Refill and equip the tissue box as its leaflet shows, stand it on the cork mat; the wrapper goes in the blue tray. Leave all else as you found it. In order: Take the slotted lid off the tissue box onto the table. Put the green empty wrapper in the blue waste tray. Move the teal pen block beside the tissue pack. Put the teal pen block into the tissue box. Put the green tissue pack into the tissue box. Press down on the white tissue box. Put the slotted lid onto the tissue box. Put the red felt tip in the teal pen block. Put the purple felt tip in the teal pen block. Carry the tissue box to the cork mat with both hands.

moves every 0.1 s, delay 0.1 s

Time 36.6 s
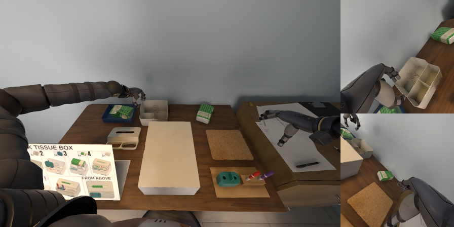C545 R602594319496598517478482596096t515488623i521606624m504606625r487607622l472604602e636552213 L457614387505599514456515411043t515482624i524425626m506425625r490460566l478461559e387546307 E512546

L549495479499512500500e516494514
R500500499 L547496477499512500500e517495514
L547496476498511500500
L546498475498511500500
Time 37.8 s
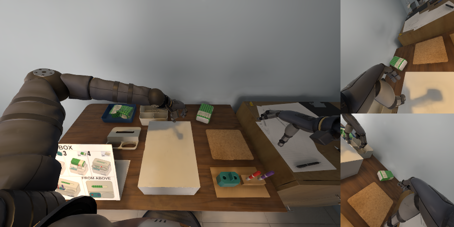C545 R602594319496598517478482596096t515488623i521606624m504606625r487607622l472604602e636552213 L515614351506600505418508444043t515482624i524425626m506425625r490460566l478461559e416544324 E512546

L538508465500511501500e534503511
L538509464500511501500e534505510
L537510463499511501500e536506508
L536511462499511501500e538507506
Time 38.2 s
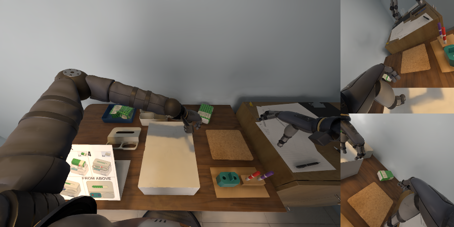C545 R602594319496598517478482596096t515488623i521606624m504606625r487607622l472604602e636552213 L531619335505600503409506458043t515482624i524425626m506425625r490460566l478461559e431546329 E512546

Re500501500 L536512461499511501500
L536511461500512501500
L536512461500512501500
L535513460499511501500
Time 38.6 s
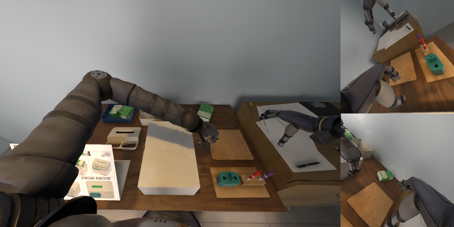C545 R602594319496598517478482596096t515488623i521606624m504606625r487607622l472604602e636552213 L547624318503600502403503474043t515482624i524425626m506425625r490460566l478461559e448550330 E512546

L536512461499511501500
L535512461499511501500
L535512461499511501500e540516491
L535512461500511501500e537530488
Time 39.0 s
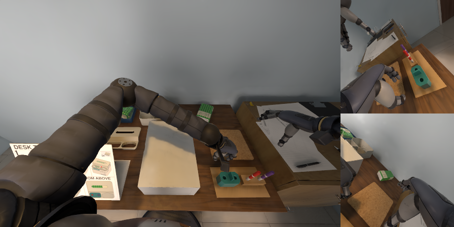C545 R602594319496598517478482596096t515488623i521606624m504606625r487607622l472604602e636552213 L562629301501600500400501491043t515482624i524425626m506425625r490460566l478461559e466555327 E512546

L533511463500510501500e533539485
L520507477500506500500e520527489
L507502492e506510496
hold
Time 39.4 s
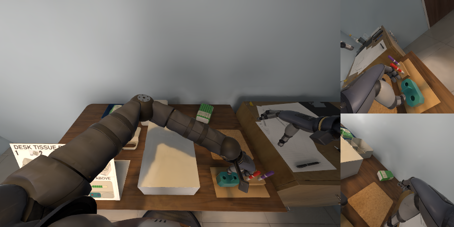C545 R601594319496598517478482596096t515488623i521606624m504606625r487607622l472604602e636552213 L571632291500600500400500500043t515482624i524425626m506425625r490460566l478461559e475566323 E512546

hold
L499500501
hold
L500507501e499511498
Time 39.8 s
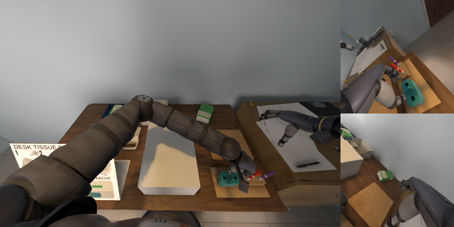C545 R602594319496598517478482596096t515488623i521606624m504606625r487607622l472604602e636552213 L571632291500600500400500500043t515482624i524425626m506425625r490460566l478461559e475566323 E512546

L500519502e495529495
R499500500 L500528502e494540491
L500529501e495538489
L500522500e496527491
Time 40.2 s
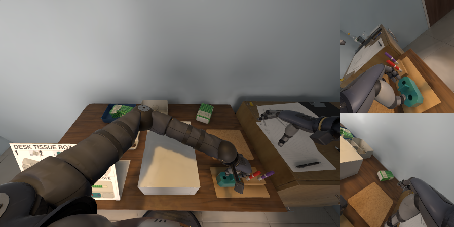C545 R602594319496598517478482596096t515488623i521606624m504606625r487607622l472604602e636552212 L572642291500600500400500500043t515482624i524425626m506425625r490460566l478461559e473580320 E512546

L499510499500500500500
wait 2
L500500500
Lt500495500i500506500m500505500
hold
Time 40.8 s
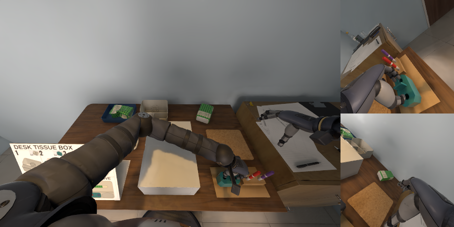C545 R601594319496598517478482596096t515488623i521606624m504606625r487607622l472604602e636552213 L571645291500600500400500500042t515482624i524425626m506425625r490460566l478461559e472583319 E512546

Li500506500m500505500
Lt500496500i500506500m500505500
Li500506500m500505500
Lt500496500i500506500m500505500
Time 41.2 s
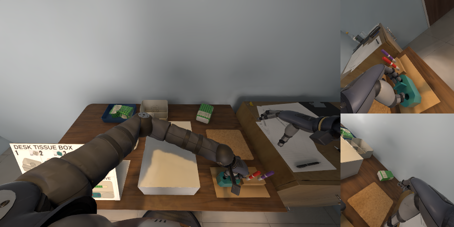C545 R601594319496598517478482596096t515488623i521606624m504606625r487607622l472604602e636552213 L571645291500600500400500500029t515476624i524433626m506432625r490460566l478461559e472583319 E512546

Lt500496500i500506500m500505500
Lt500496500i500506500m500505500
Lt500496500i500506500m500505500
Lt500496500i500506500m500505500
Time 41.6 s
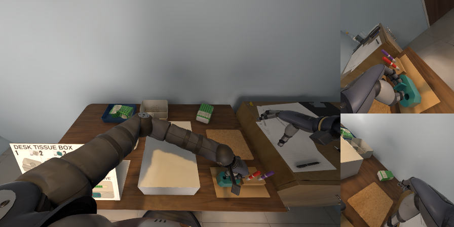C545 R601594319496598517478482596096t515488623i521606624m504606625r487607622l472604602e636552213 L571645291500600500400500500018t515472624i524441626m506438625r490460566l478461559e472583319 E512546

Lt500496500i500506500m500505500
Lt500495500i500507499m500505500
Lt499495500i500505499m500505500
Lt499495500m500505500
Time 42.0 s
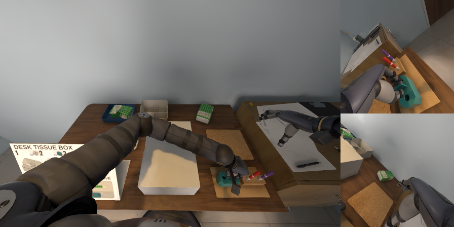C545 R601594319496598517478482596096t515488623i521606624m504606625r487607622l472604602e636552213 L571645291500600500400500500006t516467624i524448626m506444625r490460566l478461559e472583319 E512546

Lt500499500i500501500m500503500
Lt501495498i499503499m500501499r500500499
Lt501491497i498506498m500502498r500500497l501500498
Lt501488496i498507497m500503497
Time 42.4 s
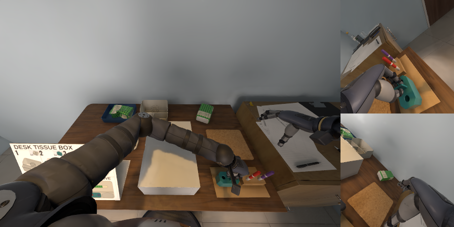C545 R601594319496598517478482596096t515488623i521606624m504606625r487607622l472604602e636552213 L571645291500600500400500500003t515466624i524448626m506447625r490460566l478461559e472583319 E512546

Lr500500497l501499497
Lt501489497m499505498r500500497
Ll500500498
Lt502489497r500500497l500500498
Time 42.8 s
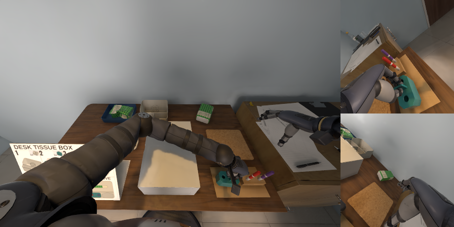C545 R601594319496598517478482596096t515488623i521606624m504606625r487607622l472604602e636552213 L571645291500600500400500500002t515465624i524449625m506447625r490460562l479460556e472583319 E512546

hold
L500493501r500500497l500499498e498502500
L499480504e495506499
L497476515i498507498m500504498r500499498l500499498e490508500
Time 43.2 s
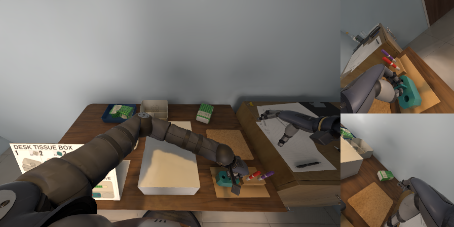C545 R601594319496598517478482596096t515488623i521606624m504606625r487607622l472604602e636552213 L571643292500600500400500500002t515465624i524449625m506447625r491460559l479459553e471584318 E512546

L494482532e486502504
L491490546500499500500
L490493553r499499499l500499499
L490494554500499500500
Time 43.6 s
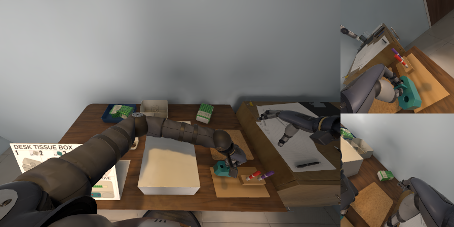C545 R601594319496598517478482596096t515488623i521606624m504606625r487607622l472604602e636552213 L569636307500600500400500499002t515465624i524449626m506447625r491459557l479459552e465583321 E512546

L490494554
L490494554500499500500r500499499
L490495554
L489495554501499500500
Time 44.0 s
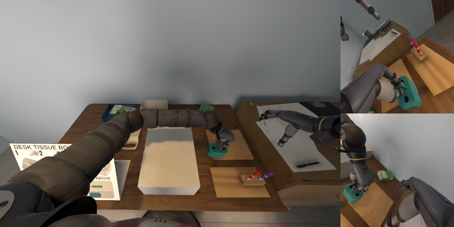C545 R601594319496598517478482596096t515488623i521606624m504606625r487607622l472604602e636552213 L565634330500600500400500498002t515465624i524449626m506447625r490458556l478458551e461580323 E512546

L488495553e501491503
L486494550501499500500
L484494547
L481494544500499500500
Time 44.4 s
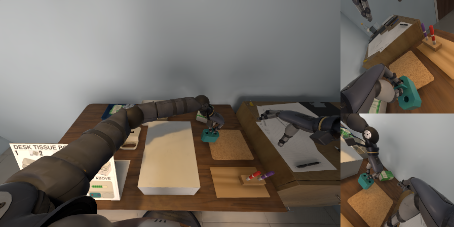C545 R601594319496598517478482596096t515488623i521606624m504606625r487607622l472604602e636552212 L559632352500600500400500497002t515465624i524449626m506447625r490457556l478458551e462577324 E512546

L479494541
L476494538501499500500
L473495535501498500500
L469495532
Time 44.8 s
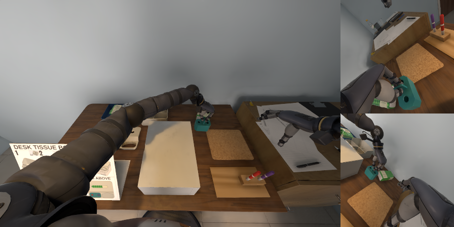C545 R601594319496598517478482596096t515488623i521606624m504606625r487607622l472604602e636552212 L550629370500600501400500496002t515465624i524449626m506447625r490457556l478458551e462575325 E512546

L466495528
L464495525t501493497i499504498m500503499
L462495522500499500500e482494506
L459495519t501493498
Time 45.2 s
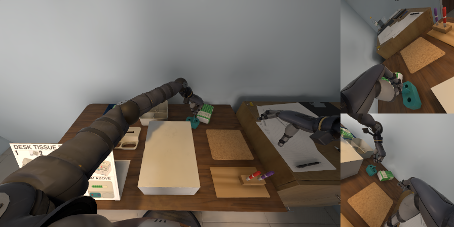C545 R601594319496598517478482596096t515488623i521606624m504606625r487607622l472604602e636552213 L535627382501600501400501495000t515459623i523452625m506451623r490457556l478458551e456573326 E512546

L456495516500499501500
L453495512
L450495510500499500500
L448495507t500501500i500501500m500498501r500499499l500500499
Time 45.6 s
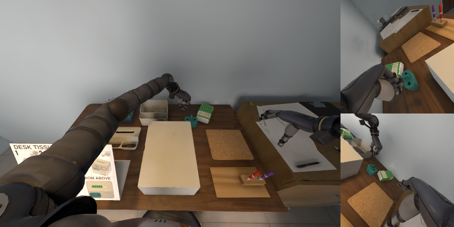C545 R601594319496598517478482596096t515488623i521606624m504606625r487607622l472604602e636552213 L516625388500600501400500493000t515459623i524451625m506451623r490457556l478458551e442573327 E512546

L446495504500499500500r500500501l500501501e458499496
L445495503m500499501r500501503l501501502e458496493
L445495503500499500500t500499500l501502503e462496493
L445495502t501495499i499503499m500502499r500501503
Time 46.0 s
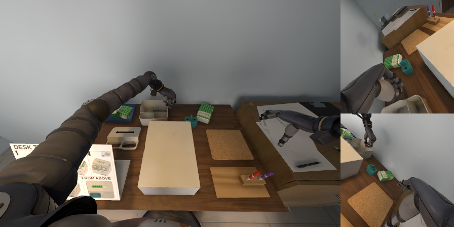C545 R602594319496598517478482596096t515488623i521606624m504606625r487607622l472604602e636552213 L493623391500600501400500492000t515461623i524451625m506449625r490458558l478459552e424573325 E512546

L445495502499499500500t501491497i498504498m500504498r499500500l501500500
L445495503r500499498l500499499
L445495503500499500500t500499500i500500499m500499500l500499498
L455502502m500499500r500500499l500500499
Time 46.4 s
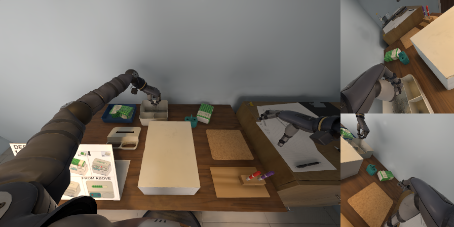C545 R602594319496598517478482596096t515488623i521606624m504606625r487607622l472604602e636552213 L469621392500600501400501490000t515459623i523451625m506451624r490458558l479459553e411572320 E512546

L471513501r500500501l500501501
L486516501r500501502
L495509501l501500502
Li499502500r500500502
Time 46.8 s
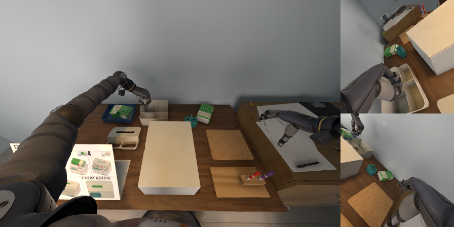C545 R602594319496598517478482596096t515488623i521606624m504606625r487607622l472604602e637552212 L458625392501600501401501490000t515459623i524450625m506449624r490458559l478460553e409574319 E512546

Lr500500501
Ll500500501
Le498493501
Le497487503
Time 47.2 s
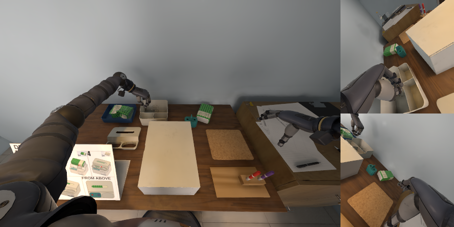C545 R602594319496598517478482596096t515488623i521606624m504606625r487607622l472604602e636552213 L458625392501600501401501490000t515460623i524450625m506449624r490458560l479459555e409573319 E512546

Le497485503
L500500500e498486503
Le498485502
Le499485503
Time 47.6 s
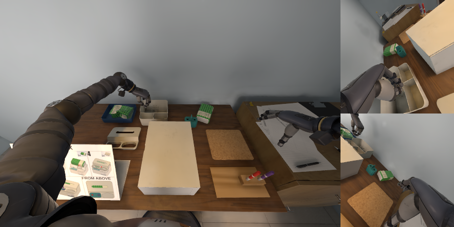C545 R601594319496598517478482596096t515488623i521606624m504606625r487607622l472604602e636552213 L458625393500600501401500490000t515460623i524451625m506449624r490459560l479459555e407566320 E512546

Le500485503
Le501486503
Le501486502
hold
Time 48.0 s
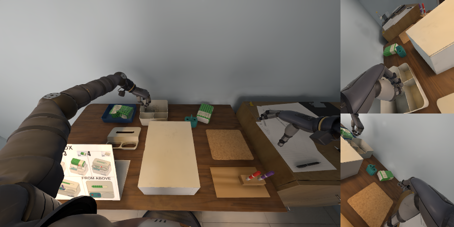C545 R601594319496598517478482596096t515488623i521606624m504606625r487607622l472604602e636552213 L458625393500600501401500490000t515460623i524451625m506449624r490459560l479459555e408560321 E512546

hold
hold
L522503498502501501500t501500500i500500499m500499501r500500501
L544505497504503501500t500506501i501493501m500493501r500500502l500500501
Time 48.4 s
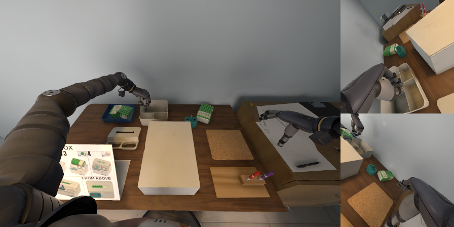C545 R601594319496598517478482596096t515488623i521606624m504606625r487607622l472604602e636552213 L458626393500600502401500490000t515460623i523451625m506449624r490459560l479459555e408560321 E512546

L555506496505504500500t500512501i501485502m500486501r500500503l501502503e520500510
L554506496505504500500t500513500i500486500m500485500r500499503l500501504e522500510
L553506495505503501500t500510500i499487500r500500502l501501503e524499509
L553506495505503500500t500505500i499494499r500500502l500500502e527500509
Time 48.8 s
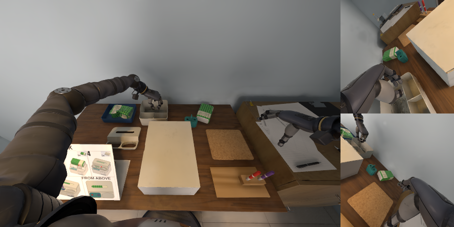C545 R601594319496598517478482596096t515488623i521606624m504606625r487607622l472604602e636551213 L481628391500600508400500496020t515471624i524437626m506435625r490458564l479461558e418559325 E512546

L553507496505504500500
L553507496505504500500r500501501
L553506496505504500500
L552507496505504500500r500501501e536504504
